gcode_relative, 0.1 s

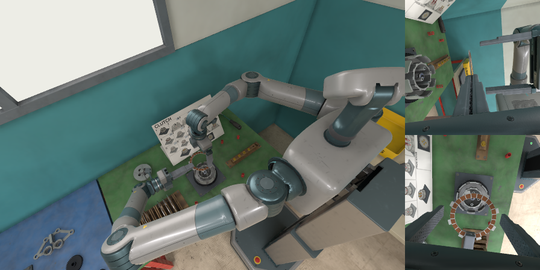R 428 246 264, 0 0 -100, -100 5 0, 122. L 427 319 229, -5 -99 -9, 0 -9 100, 2. Base. Camera -1 473 1065, 53 -30 -80, -57 -82 -8

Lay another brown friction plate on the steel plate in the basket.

T2 G91 G1 X-0.1 Y-0.7 Z-0.3 A-0.2 B0.2 C0.0 S0.0
